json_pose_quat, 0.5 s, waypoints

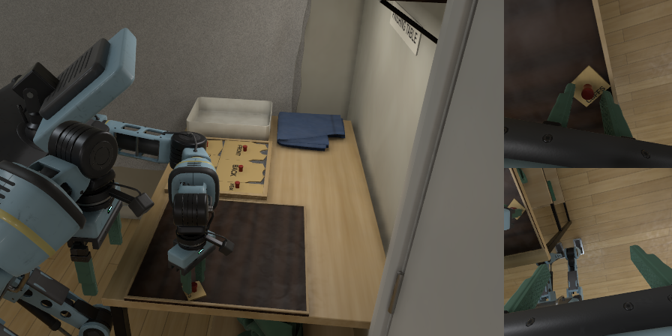R 372 -304 296, 0 0 -100, 0 -100 0, 110. L 472 -79 40, -1 0 -100, -50 -87 1, 35. Base. Camera 635 -852 809, -4 86 -50, 100 6 3
{"right": {"position": [0.372, -0.304, 0.296], "rotation": [0.000, -1.000, 0.001, 0.000], "gripper": 0.110}, "left": {"position": [0.472, -0.079, 0.040], "rotation": [0.002, 0.966, -0.258, -0.003], "gripper": 0.035}, "base": [0.000, 0.000, 0.000]}

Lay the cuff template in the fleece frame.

{"right": {"position": [0.371, -0.303, 0.296]}, "left": {"position": [0.472, -0.079, 0.030], "rotation": [0.003, 0.966, -0.258, 0.000], "gripper": 0.000}}
